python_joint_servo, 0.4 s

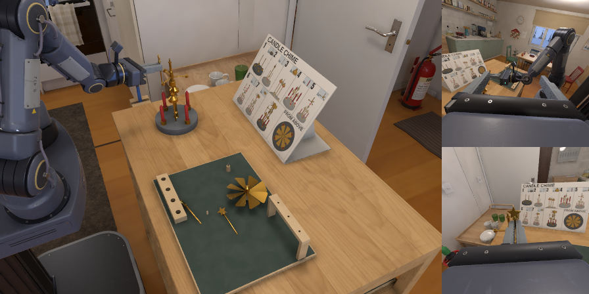R joints -61 45 -14 116 -134 53 -28, 492 88 270, 95 25 -19, 25 -97 0, 3. L joints -39 -32 -65 102 38 92 91, 282 293 459, 35 -93 -9, -92 -36 12, 110. Torso joints 576. Base. Camera 245 -930 827, 31 68 -66, 90 -43 -1
right.servo_j([-1.058, 0.781, -0.246, 2.032, -2.342, 0.927, -0.495])
right.gripper.move(0.003)
left.servo_j([-0.678, -0.555, -1.139, 1.783, 0.669, 1.606, 1.597])
left.gripper.move(0.110)
torso.move(0.576)
base.move(0.000, 0.000, 0.000)

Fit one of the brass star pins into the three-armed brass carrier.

right.servo_j([-1.046, 0.811, -0.240, 2.035, -2.363, 0.950, -0.464])
right.gripper.move(0.005)
left.servo_j([-0.681, -0.553, -1.143, 1.782, 0.670, 1.606, 1.596])
